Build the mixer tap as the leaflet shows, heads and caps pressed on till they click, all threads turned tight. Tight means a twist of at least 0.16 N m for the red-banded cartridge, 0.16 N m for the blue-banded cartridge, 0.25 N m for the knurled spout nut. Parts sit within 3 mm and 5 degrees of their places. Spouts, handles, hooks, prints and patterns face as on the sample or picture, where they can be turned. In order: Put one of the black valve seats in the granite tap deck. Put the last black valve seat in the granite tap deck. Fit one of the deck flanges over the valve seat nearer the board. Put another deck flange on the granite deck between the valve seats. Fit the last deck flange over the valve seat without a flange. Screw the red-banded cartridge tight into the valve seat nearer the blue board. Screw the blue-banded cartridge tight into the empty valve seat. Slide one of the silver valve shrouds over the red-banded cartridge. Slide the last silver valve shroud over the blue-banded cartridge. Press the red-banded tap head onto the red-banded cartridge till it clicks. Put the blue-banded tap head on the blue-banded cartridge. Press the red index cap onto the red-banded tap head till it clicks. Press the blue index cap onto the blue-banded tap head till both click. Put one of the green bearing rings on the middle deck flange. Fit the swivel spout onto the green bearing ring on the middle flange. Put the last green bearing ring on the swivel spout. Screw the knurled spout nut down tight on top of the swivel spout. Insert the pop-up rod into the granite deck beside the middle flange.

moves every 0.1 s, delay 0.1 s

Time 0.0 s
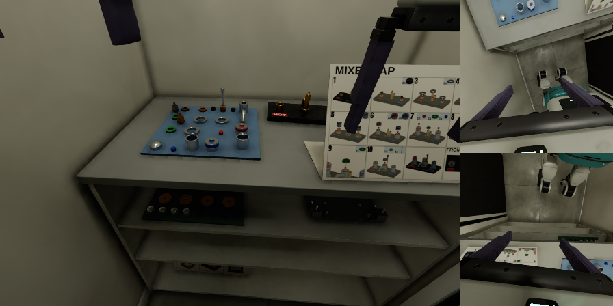C537 R564541313500600500402500520128e600487248 L465509298500600500598500481128e410477261 E511536

hold
R500498500 L500498500
R500493500e500493500 L500493500e500493500
R500485500e500484500 L500486500e500485500
R500479500e500479500 L500479500e500479500
R500475500e499478500 L500474500e502478500
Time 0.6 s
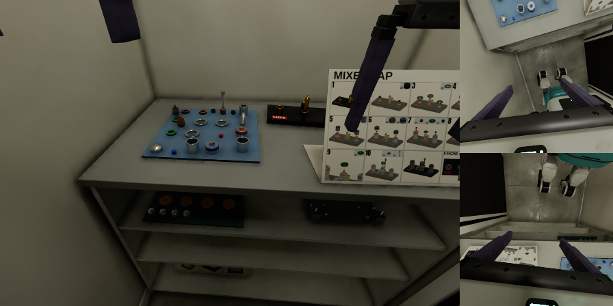C537 R564540313500600500402500520128e600488248 L465508298500600500598500481128e410478261 E511536

R500476500e499479500 L500475500e502478500
R500478500e500480500 L500479500e500480500
R500480500e500480500 L500481500e499480500
R500479500e500479500 L500479500e500479500
R500480500e500479500 L500479500e500479500
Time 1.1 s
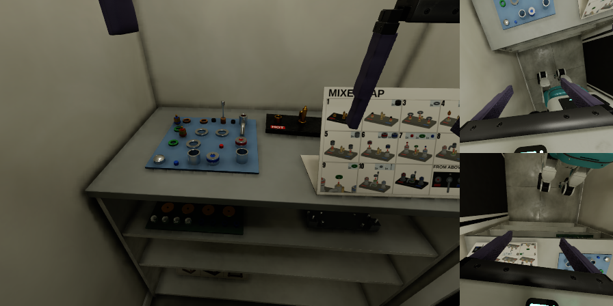C537 R564539313500600500402500520128e599488248 L465507298500600500598500481128e411478261 E511536

R500480500e500480500 L500480500e500480500
R500481500e500480500 L500481500e500481500
R500481500e500480500 L500481500e499480500
R500482500e501480500 L500482500e499480500
R500485500e502481500 L500485500e497481500
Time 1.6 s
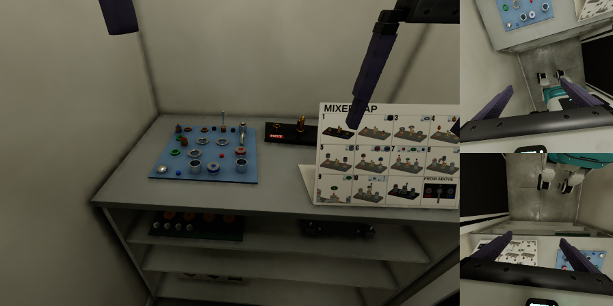C537 R564539313500600500402500520128e599488248 L465507298500600500598500481128e411478261 E511536

R500491500e502487500 L500491500e497487500
hold
hold
hold
hold
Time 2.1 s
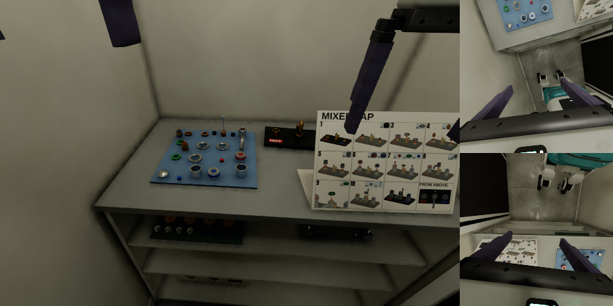C537 R564541313500600500402500520128e600487248 L465509298500600500598500481128e410477261 E511536

hold
B503500498
R500500500 B512500492
B524500484
B536499475
B547498468
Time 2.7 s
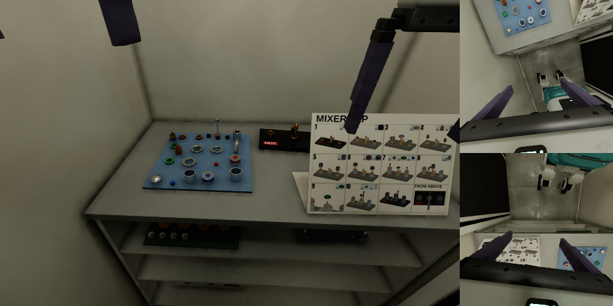C536 R564540313500600500402500520128e600487248 L465509298501600501598500481128e409477259 E511536

L502501502 B555498462
B560498459
B563498457
R501500500 B563498456
B561497458
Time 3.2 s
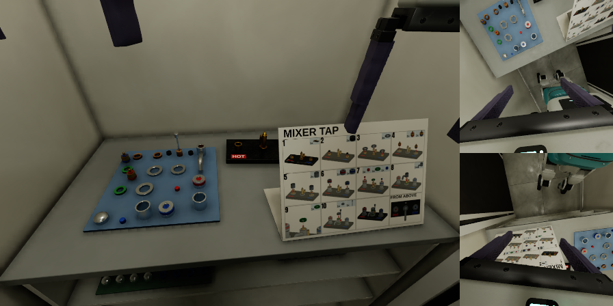C537 R564541313500600500402500520128e599487246 L465509298500600500598500481128e409477256 E511536

B555498462
B547498467
L499499498 B538499474
B527499482
R498499499 L499499498 B514500490
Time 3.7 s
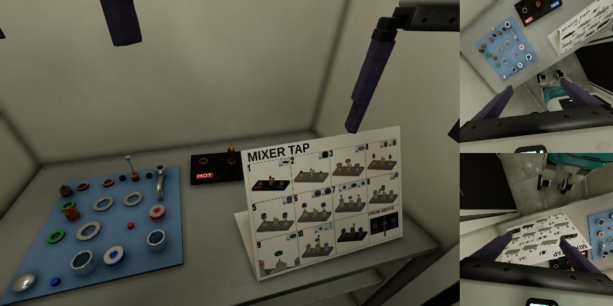C537 R565541313500600500402500520128e600487247 L465509298500600500598500481128e409477259 E511536

B503500498
B499500506
B499500512
B500500517
B500500523
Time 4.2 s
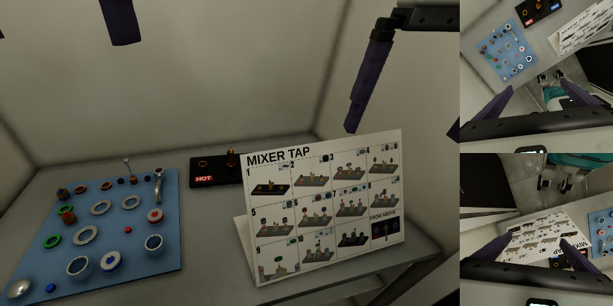C536 R564541313500600500402500520128e600487248 L465509298500600500598500481128e410477262 E511536

L499500500 B501500529
B501500534
B500500539
B500500545
R499500500 B500500550
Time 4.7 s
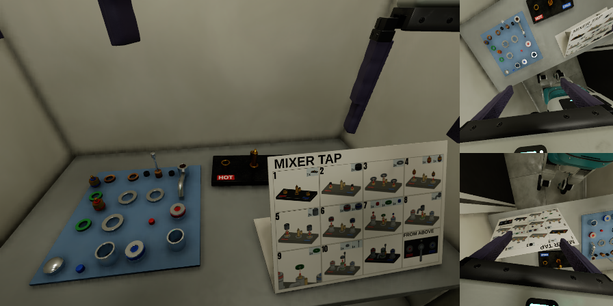C537 R564541313500600500402500520128e600487246 L465509298500600500598500481128e411477263 E511536

B500500554
B500500559
B500500563
L499500499 B500500567
B500500570
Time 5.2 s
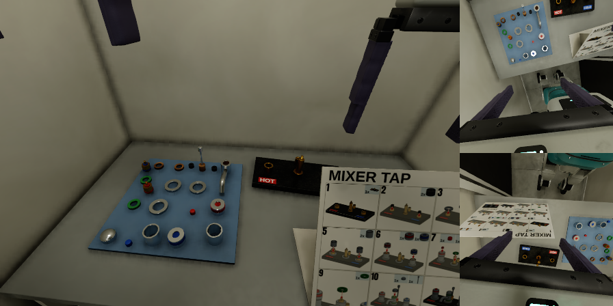C537 R564541313500600500402500520128e601487246 L465509298501600500598500481128e411477263 E511536

B500500574
B500500576
B500500579
B500500581
B500500583
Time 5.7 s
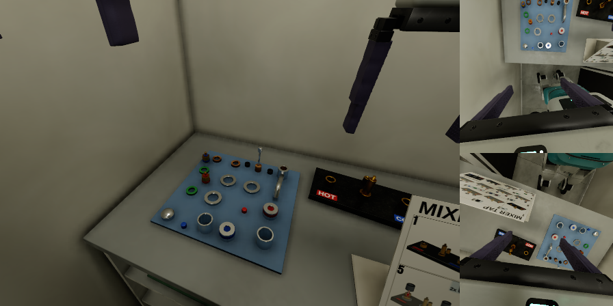C537 R564541313500600500402500520128e601487245 L465509298501600500598499481128e411477264 E511536

B500500584
B500500584
B500500585
B500500585
R499500500 B500500585
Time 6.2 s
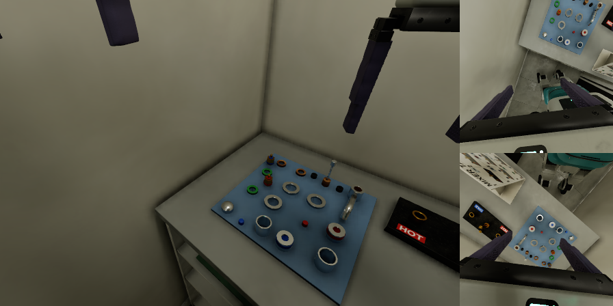C537 R564541313500600500402500520128e601487245 L465509298501600500598499481128e411477264 E511536

B500500584
B500500582
B500500581
B500500579
B500500577
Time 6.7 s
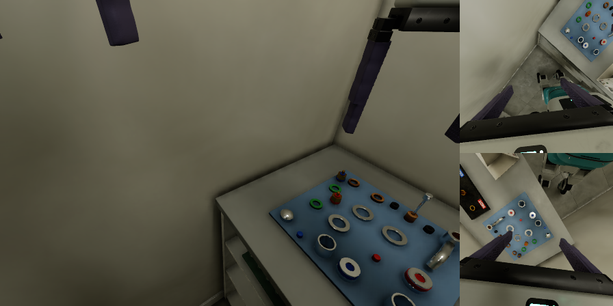C537 R564541313500600500402500520128e601487245 L465509298501600500598499481128e411477264 E511536

B500500574
R501500500 B500500570
B500500567
B500500563
B500500559
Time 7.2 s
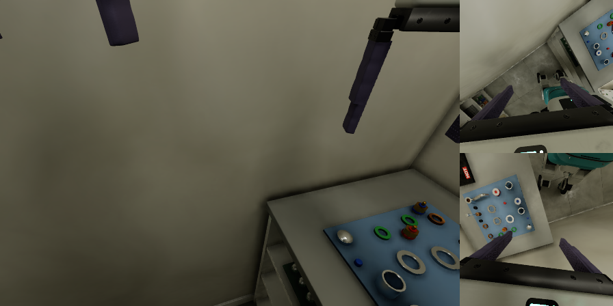C537 R564541313500600500402500520128e600487246 L465509298501600500598499481128e411477263 E511536

B500500555
B500500550
L501500500 B500500545
B500500540
B500500535
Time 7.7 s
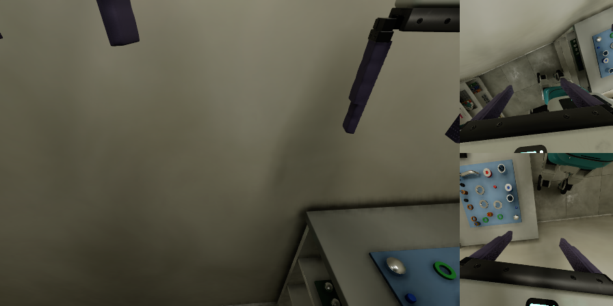C537 R564541313500600500402500520128e600487247 L465509298501600500598499481128e410477263 E511536

R501500499 B500500529
B500500523
B500500518
R501500500 L501500501 B500500512
B500500506
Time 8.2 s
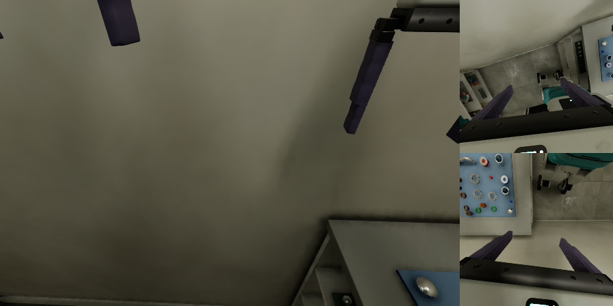C537 R564541313500600500402500520128e600487248 L465509298501600500598499481128e410477262 E511536

hold
hold
hold
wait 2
R500501500
R501503500499501502500
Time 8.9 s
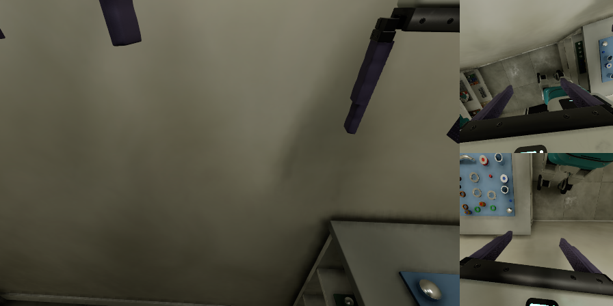C537 R564541313500600500402500520128e600487248 L465509298500600500598500481128e410477261 E511536

R503506499499502503500
R505509499499504505500e514512501
R506512498498505506500e519518502
R507515497497506508500e521520501
R509518496497507509500e524523499
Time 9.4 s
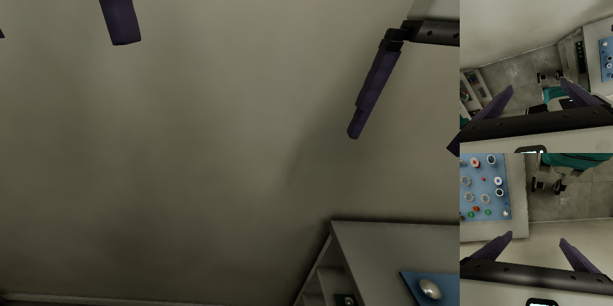C537 R566545312491600497404492526128e606492249 L465509298500600500598500481128e410477261 E511536

R511519495497509510500e527527497
R514521494496511510500e528531495
R517523493495513511500e528534491
R519525491495514511500e529538486
R521526489495516511500e528539481
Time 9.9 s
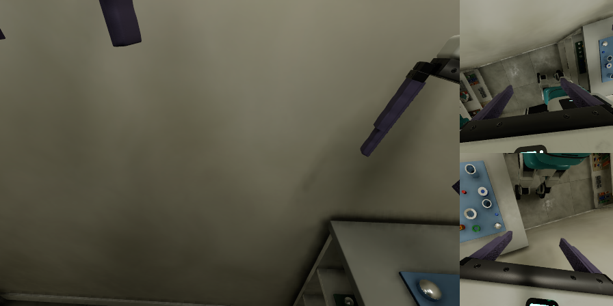C537 R574557309471596494414477546128e620508246 L465509298501600500598500481128e410477261 E511536

R525526486495519511500e527539474
R528527484494520510500e524539469
R531528481493522509500e521539464
R533528477493524508500e517535459
R536527473493525506500e513531453
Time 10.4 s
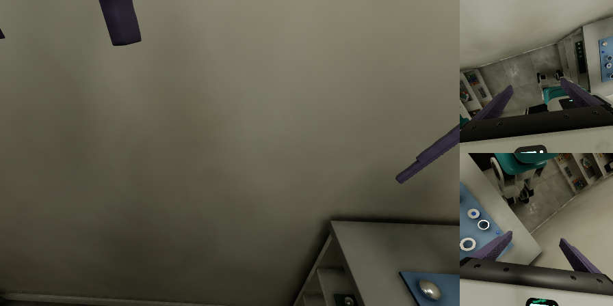C537 R589572300452588500444470577128e634529231 L465509298501600500598499481128e410477261 E511536

R538526469492525504500e508525451
R539524465491526502500e504518449
R539522462491527500500
R539519458490527498500e494506446
R539515455490527497500e489498448
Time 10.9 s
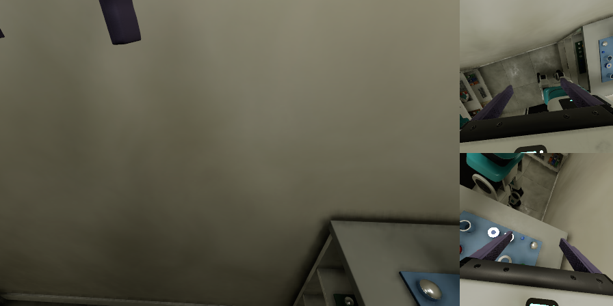C537 R610585281451586512490481598128e637542203 L465509298500600500598500481128e410477261 E511536

R537511454490526495500e485493450
R535507452490524493500e483487455
R533502453490523492500e481483459
R530498454490522491500e480479465
R526495456490520490500e479476470
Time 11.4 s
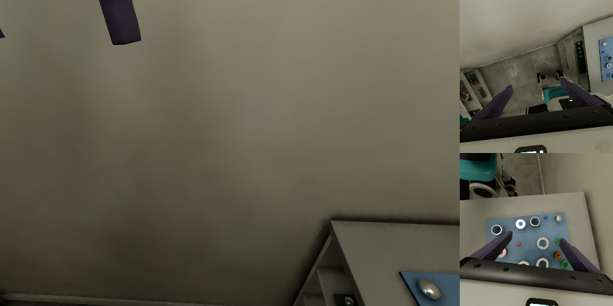C537 R629589255468593516536497593128e629537176 L465509298500600500598500481128e410477261 E511536

R523492459491517490500e478474474
R520489463491515490500e479474479
R517488467492514491500e480476483
R513488471493512491500e482478488
R511489476494510492500e484481491
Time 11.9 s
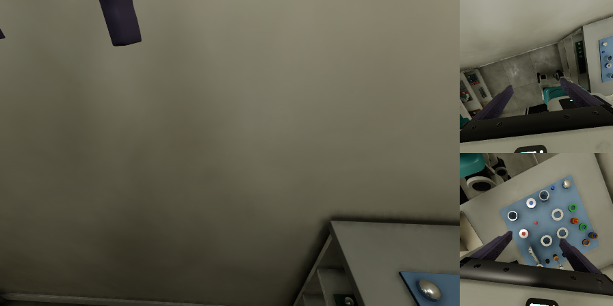C537 R640584235489599507563501578128e617523163 L465509298500600500598500481128e410477261 E511536

R509490481495508494500e487484494
R506492486496505495500e490487496
R504494490497503496500e493491497
R502496495
R501499498500501500500
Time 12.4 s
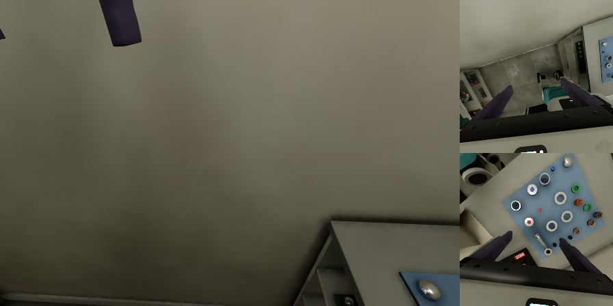C537 R644579226500600500571500570128e610516159 L465509298500600500598500481128e410477261 E511536

hold
hold
hold
E493500
E474500
E445500
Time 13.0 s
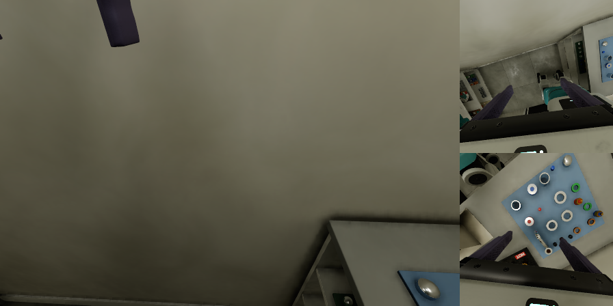C537 R644579228500600500571500571128e611515160 L464509298500600500598500482128e409477260 E510536

E414501
E385501
E363501
E347501
E339501
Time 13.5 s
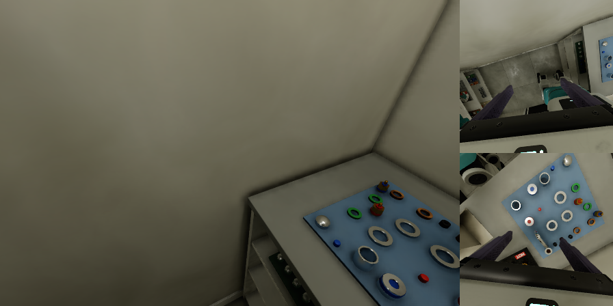C537 R624579301500600500524500597128e630515226 L434509268500600500593500535128e406477208 E479536

E340501
E350501
E368501
E393500
E423500
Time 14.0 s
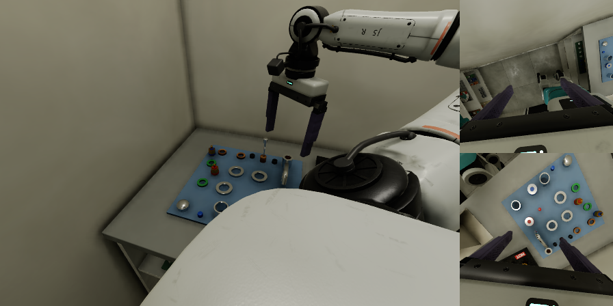C537 R532579367500600500446500584128e591515320 L426509206500600500538500592128e451477145 E432537

hold
hold
hold
hold
hold
hold
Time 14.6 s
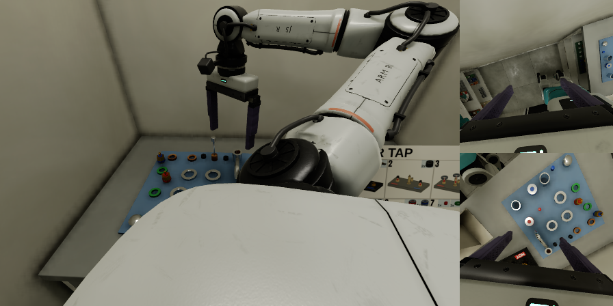C537 R503579370500600500430500571128e570515337 L432509191500600500519500598128e469477136 E421537

hold
R499504507500503499460
R498509517500507499460
R496517530500510500460
R494522541501512500500
R494525546501513500460
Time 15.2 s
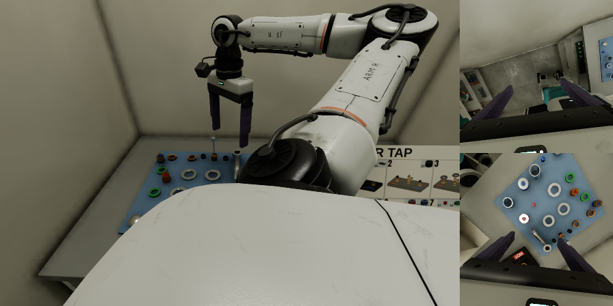C537 R502584380500600499438501579105e567516340 L432509191500600501519500598128e469477136 E421537

R494526547501514500460
R494529546501514500460
R495533542501513500460
R496538531501513500478
R498539520502513500500
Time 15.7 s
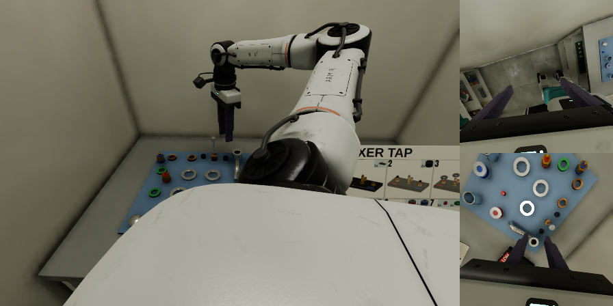C537 R499600403501600499460501592041e554522352 L432509191500600501519500598128e469477136 E421537

R499531510502511500500
R500520503501508500500
R500510501
R500503500501502500500
hold
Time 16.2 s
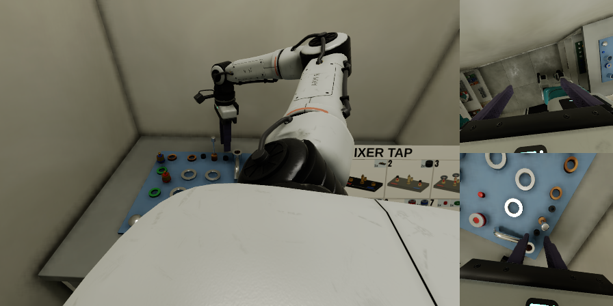C537 R499613407501600500474500597041e549526356 L432509191500600500519500598128e469477136 E421537

R500499500500500500500
hold
hold
R499507500
R500516501500500501500
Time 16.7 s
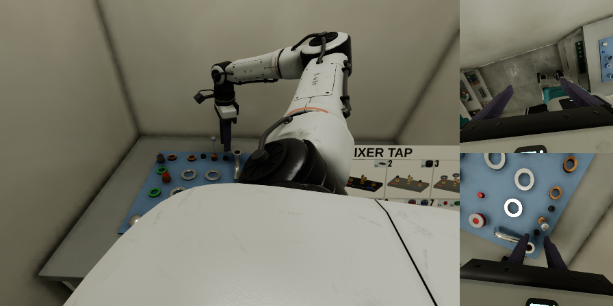C537 R499613407501600500475500597041e549526355 L432509191500600500519500598128e469477136 E421537

R500525501
R500529500
R500525500
R501516500
R501507500
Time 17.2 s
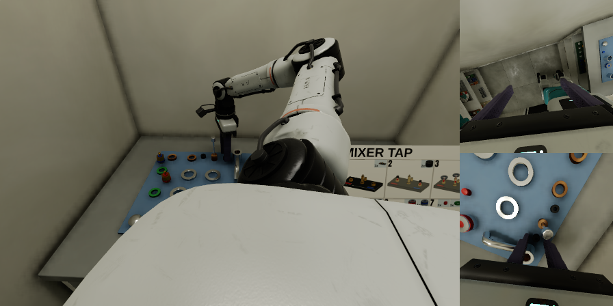C537 R499626407500600500475500597041e547528357 L432509191500600500519500598128e469477136 E421537

R500502500
hold
R500500500500500500460
hold
hold
hold
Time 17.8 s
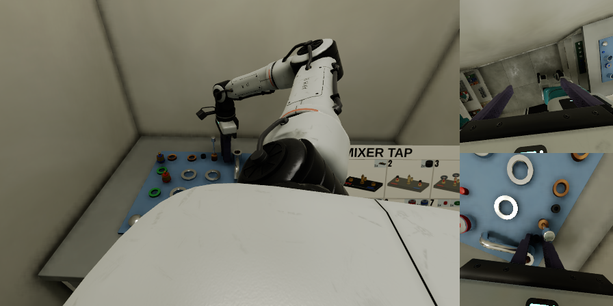C537 R499627407500600500475500597022e546529357 L432509191500600500519500598128e469477136 E421537

hold
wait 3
R500492500e504502499
R500483500
R500470500
R502460500500499500500
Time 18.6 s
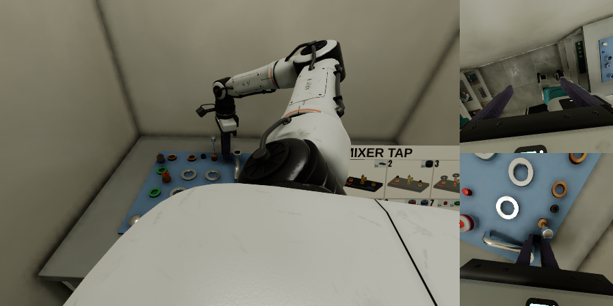C537 R499623407500600500475500597019e548529357 L432509191500600500519500598128e469477136 E421537

R514461499500497500500
R528469498499494500500
R540481498499490500500
R548493497500487499500
R550498498500487500500e526495480
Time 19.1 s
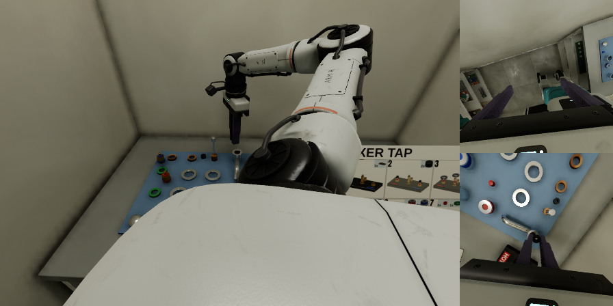C537 R510606407500600500466500594019e557522350 L432509191500600500519500598128e469477136 E421537

R550499498499487500500e525499480
R550499498500486499500e522499482
R549499498500486499500e520499482
R544501498500487499500e516502485
R536504498500487499500
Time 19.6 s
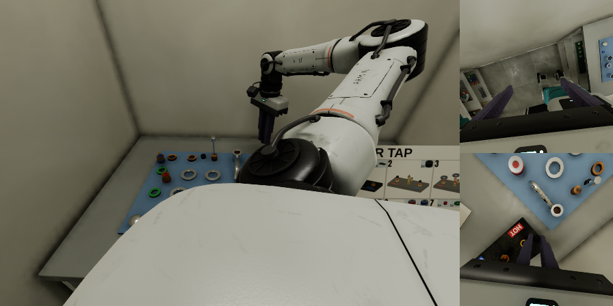C537 R537605405500600500443500582019e570520340 L432509191500600500519500598128e469477136 E421537

R523507498500489500500
R512509500500492500500
R505507500500496499500
hold
R499500500500500500500
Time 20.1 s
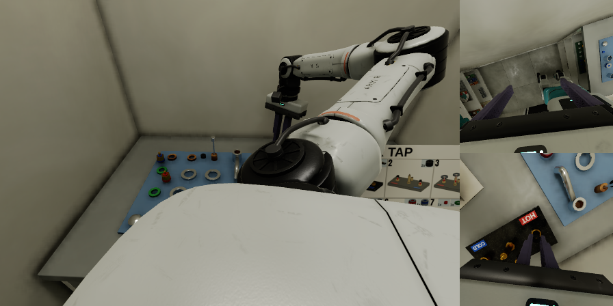C537 R548608405500600500430500571019e574522336 L432508191500600500519500598128e469477136 E421537

hold
R500501500
R500509500
R500518500
R500520501
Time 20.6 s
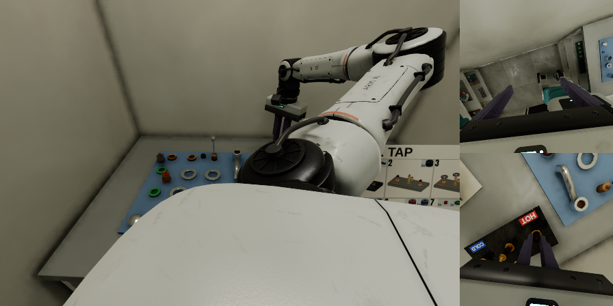C537 R548611405500600500430500571019e574522337 L432508191500600500519500598128e469477136 E421537

R500518501
R500514500
R500510499
R500506500
hold
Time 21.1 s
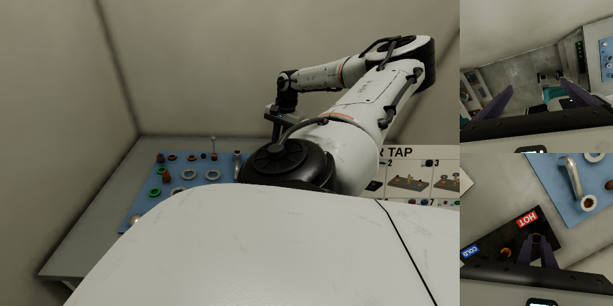C537 R548618405500600501430500571019e573525339 L432508191500600501519499598128e469477137 E421537

hold
R500502500
R500500500500500500519
hold
hold
hold
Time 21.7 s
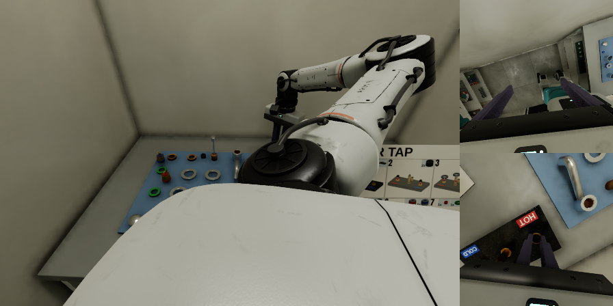C537 R548618405500600500430500571019e573525338 L432508191500600500519500598128e469477136 E421537

hold
hold
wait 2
R500491500
R499480500500500500503
R494466500501502498500
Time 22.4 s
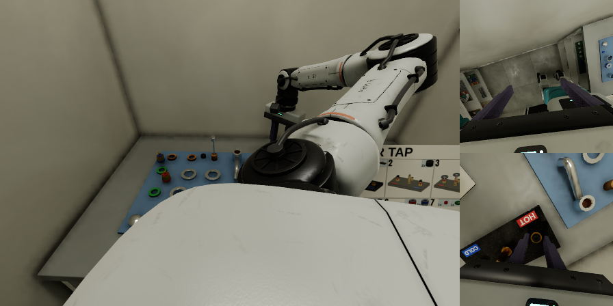C537 R548615405500600500430500571038e573524338 L432508191500600500519500598128e469477136 E421537

R486458501503504497500e497482496
R470463502503506496500e491484502
R456475503503508496500
R448485504503508496500
R445491504503508496500
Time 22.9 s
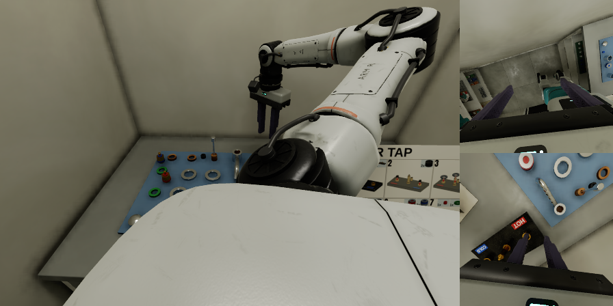C537 R533598406507600505438500578041e569516339 L432509191500600500519500598128e469477136 E421537

R445492504502508498500
R445492504501509500500
R445492505500509501500e468515525
R445493505500508500500e466521525
R444494504500508500500
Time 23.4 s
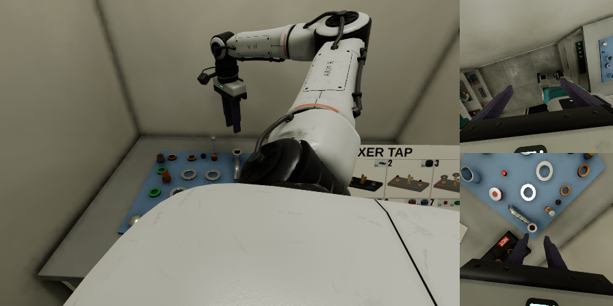C537 R503593408511599506451500587041e552518352 L432508191500600500519500598128e469477136 E421537

R445498504500508501500
R451512504500508501500
R460528503501508500500
R475539502501509500500
R488542502501508501500
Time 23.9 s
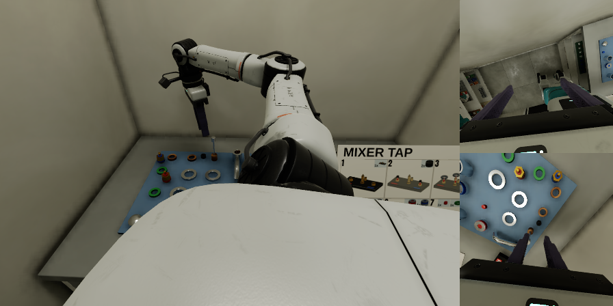C537 R478600410512599503466501594041e531537363 L432509191500600500519500598128e469477136 E421537

R496533501501506501500
R499521500500505500500
R500510500500503500500
hold
hold
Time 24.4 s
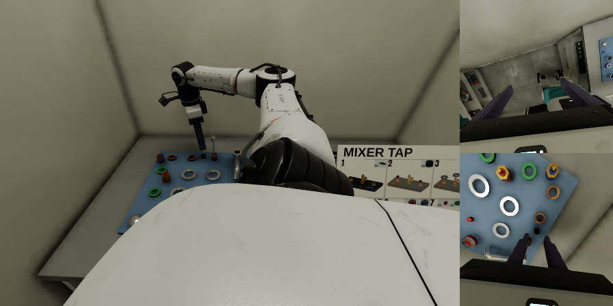C537 R476613410512599503475501597041e528542363 L432509191500600500519500598128e469477136 E421537

hold
R500507500
R500515500
R500523500
R500527500
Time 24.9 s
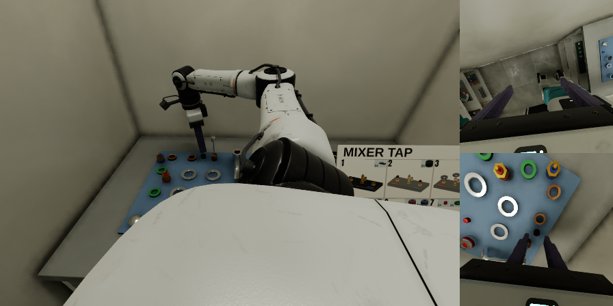C537 R476617410512599503475500597041e528542364 L432509191500600500519500598128e469477136 E421537

R500523500
R500515500
R500507500
hold
hold
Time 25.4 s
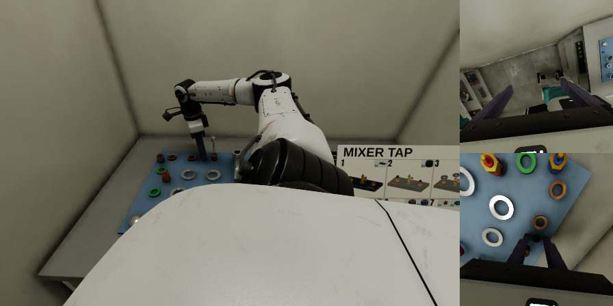C537 R476626410512599503475500597041e527545364 L432509191500600500519500598128e469477136 E421537

R500499500500500500460
hold
hold
hold
hold
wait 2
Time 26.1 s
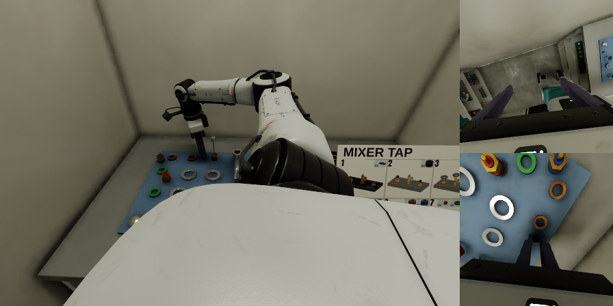C537 R476626410512599503475500597019e527545364 L432509191500600500519500598128e469477136 E421537

hold
R500492500
R500481500
R500466500
R500455500500501500500
R502448500500504500500
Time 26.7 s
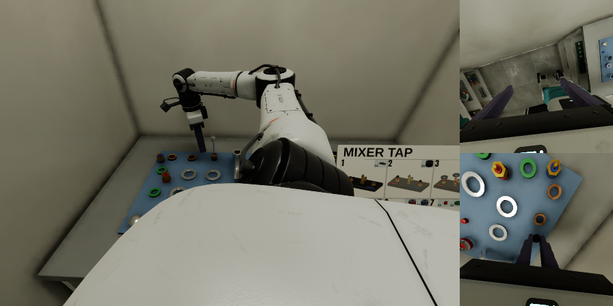C537 R476615410512599503475500597019e528542364 L432509191500600500519500598128e469477136 E421537

R506448499500509500500
R517453498500513500500
R530460497500516499500
R542474496499518500500e531463488
R550488495499519500500e536463483
